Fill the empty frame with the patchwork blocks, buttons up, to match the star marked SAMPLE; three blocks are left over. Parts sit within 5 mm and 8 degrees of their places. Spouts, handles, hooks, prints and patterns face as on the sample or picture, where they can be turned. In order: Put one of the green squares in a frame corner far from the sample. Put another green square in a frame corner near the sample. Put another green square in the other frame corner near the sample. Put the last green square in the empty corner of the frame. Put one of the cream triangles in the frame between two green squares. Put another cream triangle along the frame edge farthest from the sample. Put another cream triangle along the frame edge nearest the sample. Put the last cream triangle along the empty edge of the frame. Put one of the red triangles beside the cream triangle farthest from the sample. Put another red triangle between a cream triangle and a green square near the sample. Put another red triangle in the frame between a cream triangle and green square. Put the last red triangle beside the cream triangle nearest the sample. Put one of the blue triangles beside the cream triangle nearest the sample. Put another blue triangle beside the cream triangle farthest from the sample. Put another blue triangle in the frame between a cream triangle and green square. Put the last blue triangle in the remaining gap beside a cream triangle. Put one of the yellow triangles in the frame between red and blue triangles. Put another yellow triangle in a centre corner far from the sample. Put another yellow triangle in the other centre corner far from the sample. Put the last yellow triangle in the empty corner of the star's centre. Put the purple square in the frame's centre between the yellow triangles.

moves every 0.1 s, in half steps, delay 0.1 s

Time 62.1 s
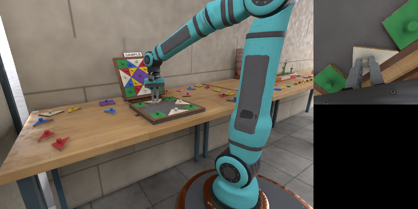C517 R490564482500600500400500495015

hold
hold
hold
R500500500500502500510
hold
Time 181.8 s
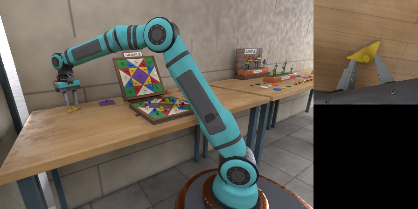C517 R374561471500600500436500423036

R502512499
R500526497
R500532497
R502526499
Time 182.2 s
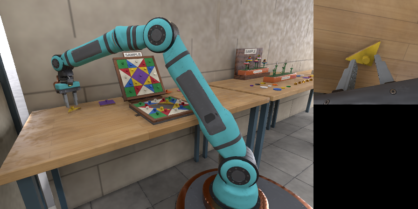C517 R374564471500600500436500423036

hold
R504502499
hold
R502498499500500500476
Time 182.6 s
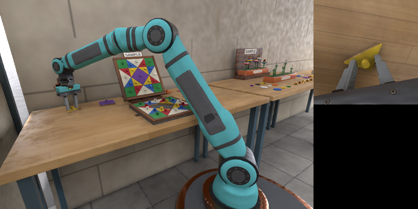C517 R374567471500600500436500423036

hold
hold
hold
R503492500
R503472500
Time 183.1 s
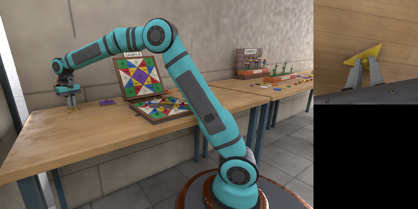C517 R374567471500600500436500423015

R507446499
R530420499501498502500
R559412496
R594426495500496500500
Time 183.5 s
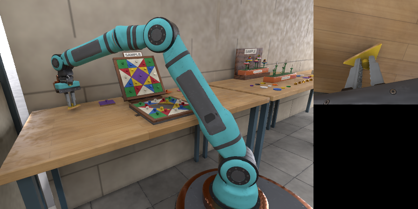C517 R375561471500600500436500423015

R620448492500496500500
R635474491
R641488490500496500500
R644494488500496500500
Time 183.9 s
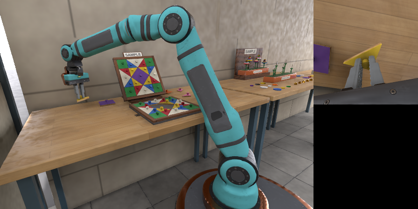C517 R391551470500600500438500422015

R645496490500494500500
R645496491
R644496491500496500500
R643496490499496498500
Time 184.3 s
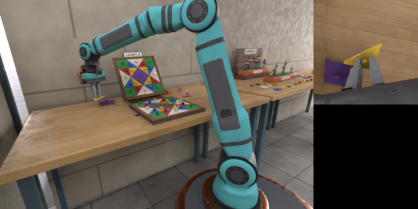C517 R411551468499600500440500420015

R643496491499496498500
R643498492499496498500
R645498492502496499500
R643498491502496499500
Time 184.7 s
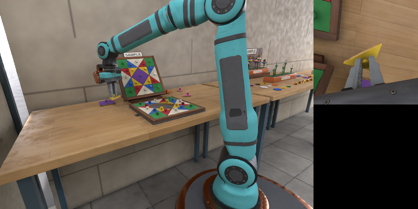C517 R437551467500600500442499419015

R644496489502494499500
R644498490
R643502489500496500500
R641510491500496500500
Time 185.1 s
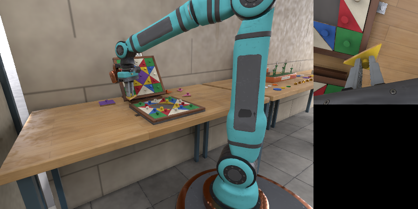C517 R460551465500600500444500417015

R636518491500496500500
R613530493
R584536493501496497500
R547528496
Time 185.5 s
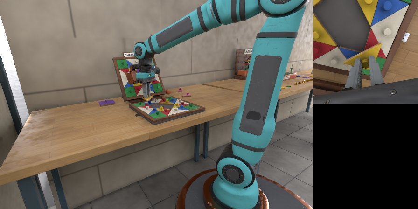C517 R482554464499600500446500416015

R522516498
R509504499500500500500
hold
R502498499
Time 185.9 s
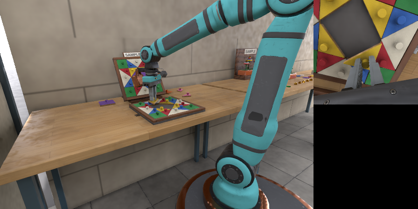C517 R488558464500600500447500415015

hold
R501502497
R502514499
R502524499
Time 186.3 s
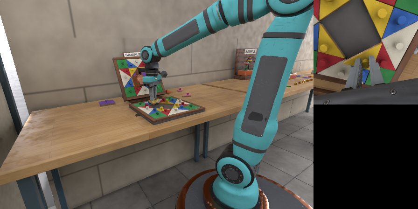C517 R488558464500600500447500415015

R502528499
R499526498
R497520499
R496516500
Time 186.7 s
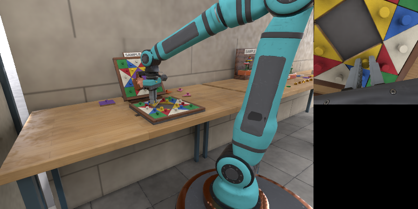C517 R488562464500600500447500415015

R496510500
hold
hold
R500500500
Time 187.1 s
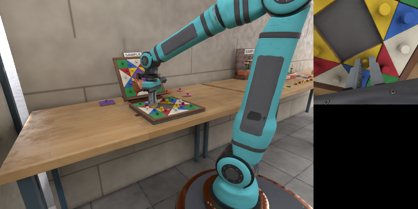C517 R487564464500600500447500415015

hold
hold
R502500499500500500510
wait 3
R502482499
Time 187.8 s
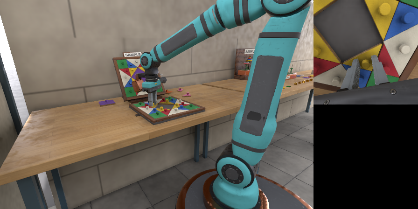C517 R487565464500600500447500415025

R500456500
R481432503
R447422505
R408434511500502500511
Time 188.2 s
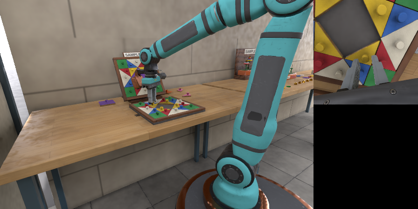C517 R486558464500600500447500415025

R378456516
R360476522
R355490526
R354496532
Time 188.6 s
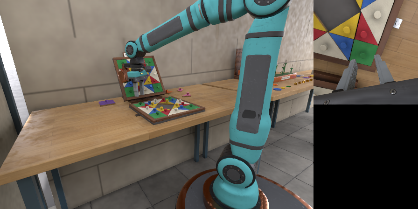C517 R467551467501600500446500416036

R356498535
R358498542501502502500
R360498549
R365500561
